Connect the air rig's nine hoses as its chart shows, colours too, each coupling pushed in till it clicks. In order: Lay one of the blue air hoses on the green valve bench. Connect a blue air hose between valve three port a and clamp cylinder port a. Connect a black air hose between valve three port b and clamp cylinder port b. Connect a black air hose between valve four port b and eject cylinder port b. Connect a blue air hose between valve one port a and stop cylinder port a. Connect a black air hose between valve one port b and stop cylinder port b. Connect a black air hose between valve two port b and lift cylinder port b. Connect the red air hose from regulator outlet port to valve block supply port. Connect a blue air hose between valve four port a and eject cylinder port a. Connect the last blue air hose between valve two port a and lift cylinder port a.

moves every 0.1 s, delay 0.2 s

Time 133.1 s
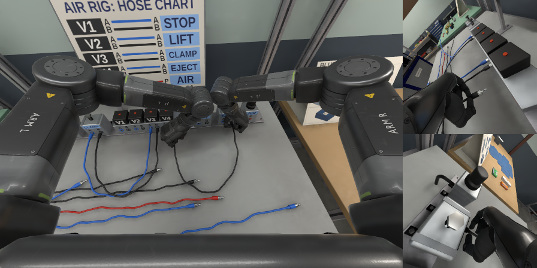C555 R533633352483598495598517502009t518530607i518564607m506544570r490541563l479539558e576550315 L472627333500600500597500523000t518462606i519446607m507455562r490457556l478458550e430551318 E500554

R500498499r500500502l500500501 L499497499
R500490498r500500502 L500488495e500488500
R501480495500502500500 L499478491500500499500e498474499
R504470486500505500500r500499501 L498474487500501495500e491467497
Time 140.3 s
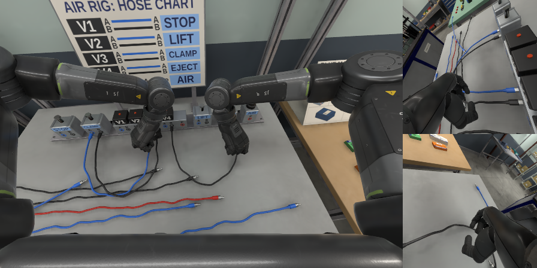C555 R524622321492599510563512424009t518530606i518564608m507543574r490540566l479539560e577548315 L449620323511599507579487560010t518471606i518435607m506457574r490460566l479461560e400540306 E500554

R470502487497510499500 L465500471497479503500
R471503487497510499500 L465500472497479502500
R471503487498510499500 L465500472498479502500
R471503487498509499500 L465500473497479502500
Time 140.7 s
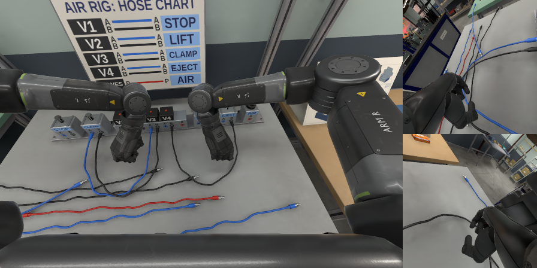C555 R512623316496600507553508415009t518530606i518564608m507543574r490540566l479539560e567551317 L436620313506600507560491580010t518471606i518435607m506457574r490460566l479461560e386541296 E500554

R472503487498510499500 L465500473497479502500e471503463
R473503487497510499500 L466500473497479502500
R475503489497509499500 L466501473497479501500
R477502489498508500500 L466501473497479501500
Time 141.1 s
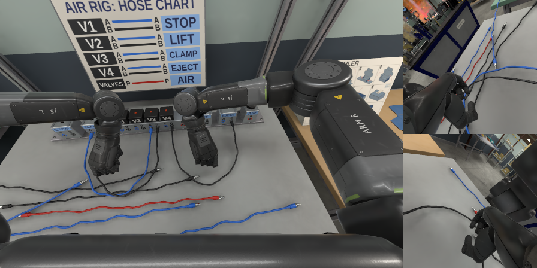C555 R501625312499600504541504409009t518530606i518564608m507543574r490540566l479539560e559554318 L421621303502600504535495594010t518471606i518435607m506457574r490460566l479461560e374542282 E500554

R478502490498508500500 L465500474497479501500
R483501491498506500500 L472500479497483501500
R491501495 L485500488
hold
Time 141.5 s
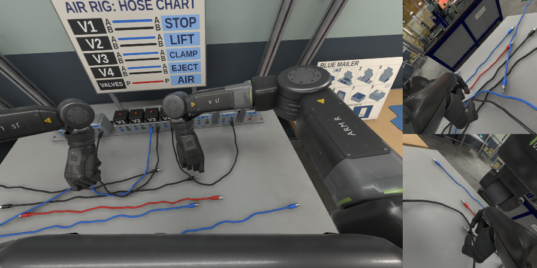C555 R492626308500600500531500405009t518530606i518564608m507543574r490540566l479539560e552557318 L408621293501600501508499600010t518471606i518435607m506457574r490460566l479461560e365546264 E500554

L502499500500500501500
L502499500
R501499500
hold
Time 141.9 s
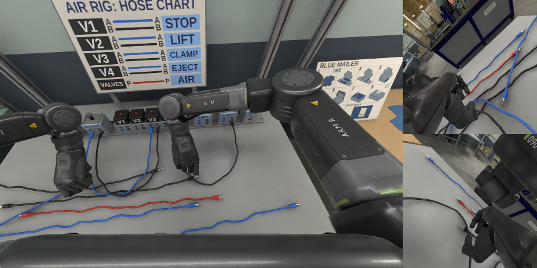C555 R490626307500600500530500405009t518530606i518564608m507543574r490540566l479539560e552558318 L406622291500600500503500600010t518471606i518435607m506457574r490460566l479461560e365546263 E500554

hold
hold
R502500500
hold
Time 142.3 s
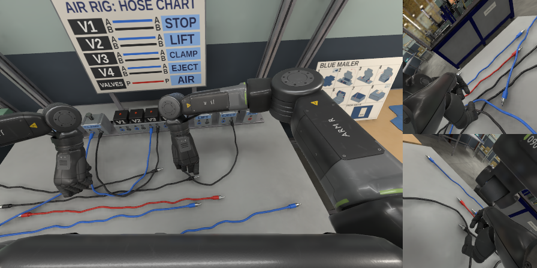C555 R490626307500600500530500405009t518530606i518564608m507543574r490540566l479539560e552558318 L405622291500600500503500600010t518471606i518435607m506457574r490460566l479461560e365546263 E500554

hold
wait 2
B500504503
B501512507
B501521513
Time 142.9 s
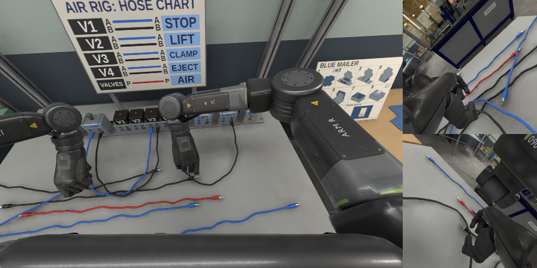C555 R491627308500600500530500405009t518530606i518564608m507543574r490540566l479539560e551558318 L405622291500600500503500600010t518471606i518435607m506457574r490460566l479461560e364546262 E500554

B501530518
B501537522
B502544526
B502549530
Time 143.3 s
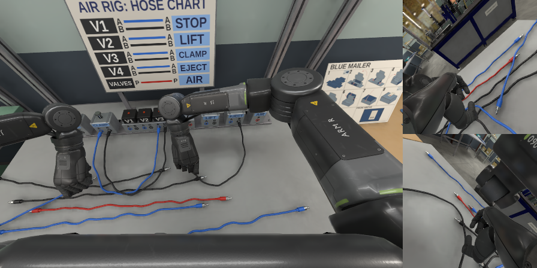C555 R490627308500600500530500405009t518530606i518564608m507543574r490540566l479539560e547558318 L405621291500600500503500600010t518471606i518435607m506457574r490460566l479461560e361546261 E500554

B502554534
B502557535
B502560536
B502561537
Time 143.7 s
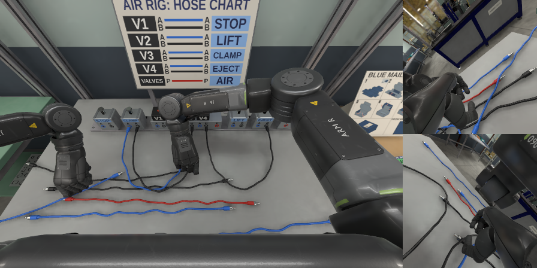C555 R490627307500600500530500405009t518530606i518564608m507543574r490540566l479539560e547558318 L405622291500600500503500600010t518471606i518435607m506457574r490460566l479461560e361546261 E500554

B501560537
B501557535
B502555534
B502550531
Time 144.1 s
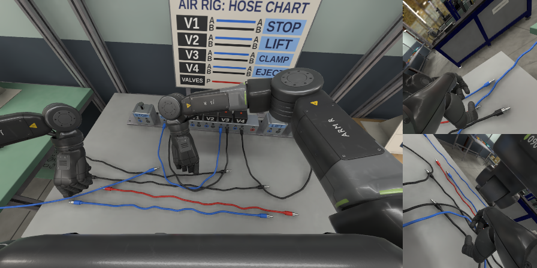C555 R491627307500600500530500405009t518530606i518564608m507543574r490540566l479539560e548558318 L406622291500600500503500600010t518471606i518435607m506457574r490460566l479461560e362546261 E500554

B502544527
B501537523
B501530518
B501522514
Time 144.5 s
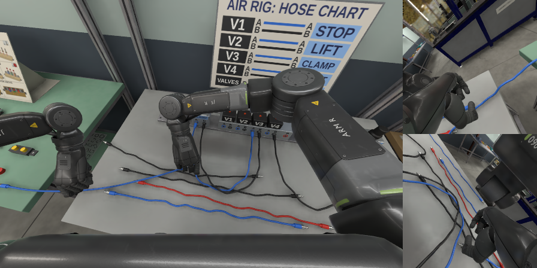C555 R491627308500600500530500405009t518530606i518564608m507543574r490540566l479539560e551558318 L406622291500600500503500600010t518471606i518435607m506457574r490460566l479461560e364546262 E500554

B501513508
hold
hold
hold
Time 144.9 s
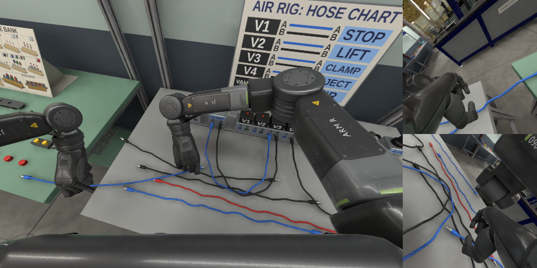C555 R492627308500600500530500405009t518530606i518564608m507543574r490540566l479539560e554558318 L406622291500600500503500600010t518471606i518435607m506457574r490460566l479461560e366546263 E500554

hold
hold
hold
hold
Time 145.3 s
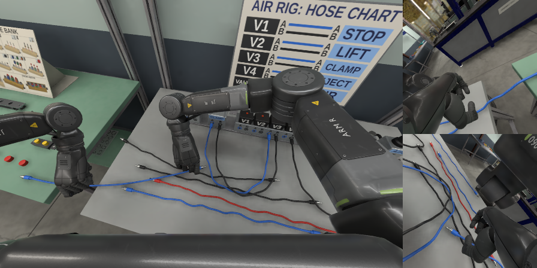C555 R490627308500600500530500405009t518530606i518564608m507543574r490540566l479539560e551558318 L405621291500600500503500600010t518471606i518435607m506457574r490460566l479461560e364546263 E500554

hold
hold
hold
hold
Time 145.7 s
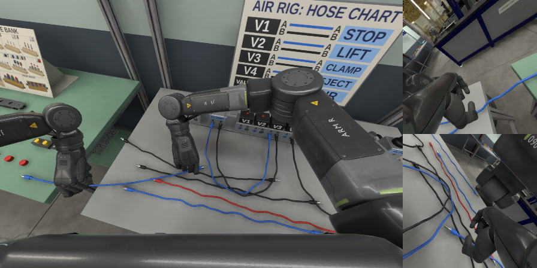C555 R491627308500600500530500405009t518530606i518564608m507543574r490540566l479539560e552558318 L406622291500600500503500600010t518471606i518435607m506457574r490460566l479461560e365546263 E500554

L486499501
L470499502500499500500
L456499504500498500500
L450499504500498500500
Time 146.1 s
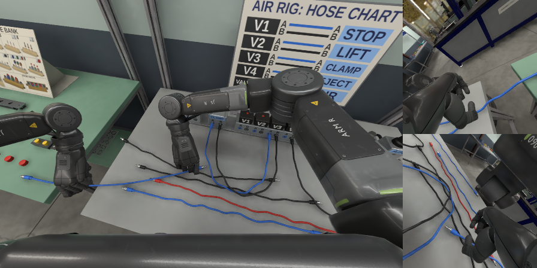C555 R490627308500600500530500405009t518530606i518564608m507543574r490540566l479539560e552558318 L402622292500600500503500600010t518471606i518435607m506457574r490460566l479461560e364547259 E500554

L447499505500498501500
L446498505500498501500
L445498505
L445498505501498501500
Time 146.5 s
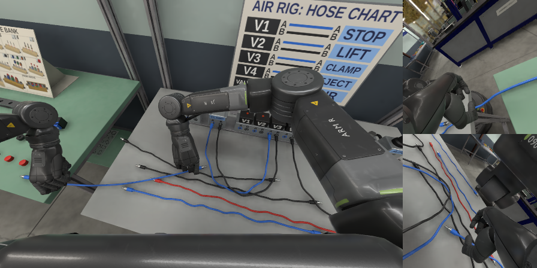C555 R491627308500600500530500405009t518530606i518564608m507543574r490540566l479539560e552558318 L383622294500600500500500600010t518471606i518435607m506457574r490460566l479461560e362549252 E500554

L446499505
L448499505500498501500
L454499505
L462498504500499501500
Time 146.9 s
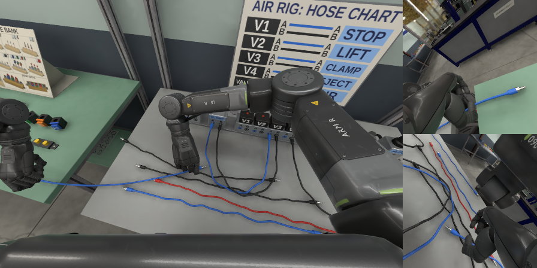C555 R491627308500600500530500405009t518530606i518564608m507543574r490540566l479539560e552558318 L362622296501600500498500600010t518471606i518435607m506457574r490460566l479461560e362550250 E500554

L477498503
L490498501
hold
hold
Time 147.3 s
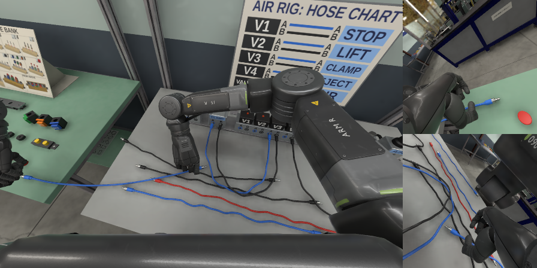C555 R491627308500600500530500405009t518530606i518564608m507543574r490540566l479539560e552558318 L349621297501600500496500600010t518471606i518435607m506457574r490460566l479461560e362550252 E500554

L502499500
hold
hold
L502499500
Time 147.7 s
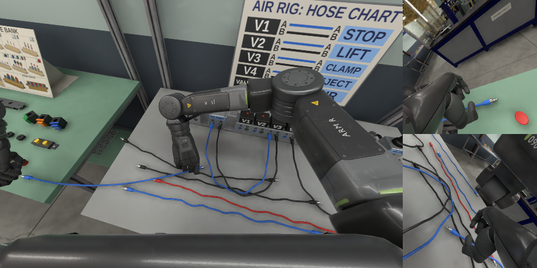C555 R491627308500600500530500405009t518530606i518564608m507543574r490540566l479539560e552558318 L348622298500600500496500600010t518471606i518435607m506457574r490460566l479461560e362550252 E500554

L503499500
hold
hold
hold
R506504500500501500500 L500504500500503500500e500498504
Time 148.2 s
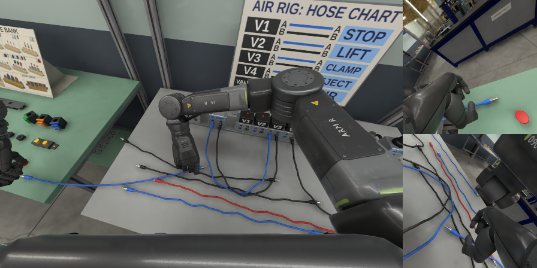C555 R491627308500600500530500405009t518530606i518564608m507543574r490540566l479539560e552558318 L349622298500600500496500600010t518471606i518435607m506457574r490460566l479461560e362549252 E500554

R511510501500502500500 L499510501500506500500e500498506
R514514502500503500500 L499513501500507500500e500498506
R512516502500503500500 L500513501500507500500
R509516501 L500513500500507500500
R506518500500501500500 L499513500501507500500
